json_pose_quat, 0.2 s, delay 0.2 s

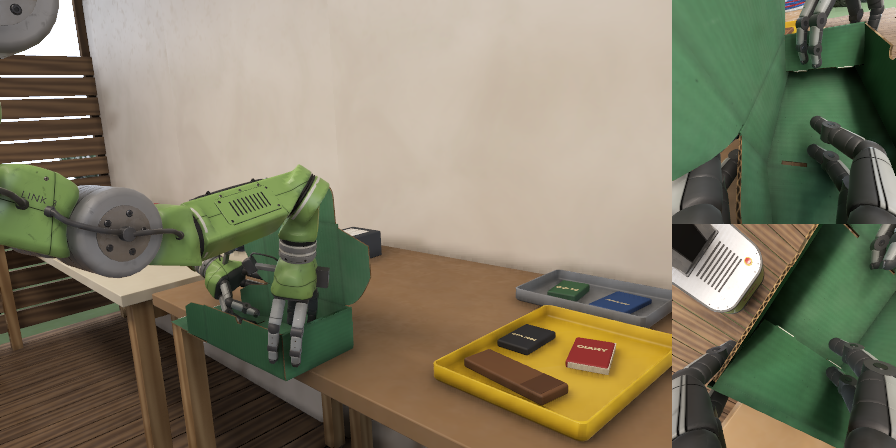R 467 -90 49, 0 21 -98, 77 62 13, 101, tips 18 -58 146, 18 58 147, -18 58 146, -18 -58 147. L 533 98 37, 27 -83 -49, -96 -19 -20, 56, tips 18 36 147, 18 -36 146, -18 -36 147, -18 36 146. Base. Camera -13 -784 406, 64 75 -20, 75 -66 -7
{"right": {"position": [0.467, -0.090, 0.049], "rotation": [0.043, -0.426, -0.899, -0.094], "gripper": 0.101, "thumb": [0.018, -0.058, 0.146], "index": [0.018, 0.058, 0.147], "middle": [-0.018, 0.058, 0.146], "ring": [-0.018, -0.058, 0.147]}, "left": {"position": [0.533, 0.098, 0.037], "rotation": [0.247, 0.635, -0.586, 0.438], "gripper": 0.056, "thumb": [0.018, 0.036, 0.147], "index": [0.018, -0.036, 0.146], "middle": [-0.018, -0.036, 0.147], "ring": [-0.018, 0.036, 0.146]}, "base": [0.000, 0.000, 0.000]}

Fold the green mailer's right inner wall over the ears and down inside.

{"right": {"position": [0.452, -0.097, 0.044], "rotation": [0.041, -0.394, -0.914, -0.087], "gripper": 0.098, "thumb": [0.018, -0.056, 0.147], "middle": [-0.018, 0.054, 0.148]}, "left": {"position": [0.530, 0.097, 0.025], "rotation": [0.237, 0.632, -0.594, 0.437], "gripper": 0.052, "thumb": [0.018, 0.037, 0.147], "index": [0.018, -0.032, 0.146], "ring": [-0.018, 0.037, 0.148]}}
